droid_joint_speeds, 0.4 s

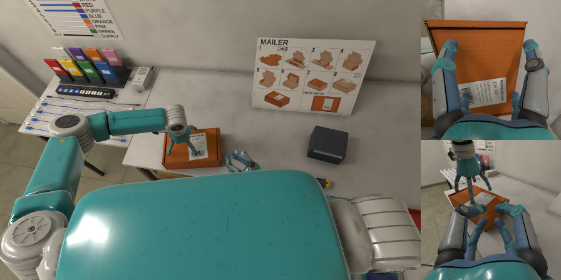R joints -4 37 -58 125 129 28 23, 318 -70 909, 79 59 -18, 32 -64 -69, 24, tips 0 -19 123, 19 0 123, 0 19 123, -19 0 123. L joints 69 31 -86 94 62 -79 -56, 443 120 853, 16 13 -98, 73 66 20, 126, tips 0 73 123, 73 0 123, 0 -76 122, -73 0 123. Torso joints 519. Base. Camera -10 -69 1653, 48 8 -87, -6 -99 -13

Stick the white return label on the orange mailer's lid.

[0.00, 0.00, 0.00, 0.00, 0.00, 0.00, 0.00, 0.81, 0.000, 0.000, 0.000, 0.000, 0.000, 0.000, 0.000, 0.000, 0.000, 0.000, 0.000, 0.000, -0.02, 0.01, -0.01, 0.06, -0.02, -0.01, 0.05, 0.00, 0.000, 0.000, 0.000, 0.000, 0.000, 0.000, 0.000, 0.005, 0.001, 0.000, 0.000, 0.000, 0.000, 0.000, 0.000, 0.000]
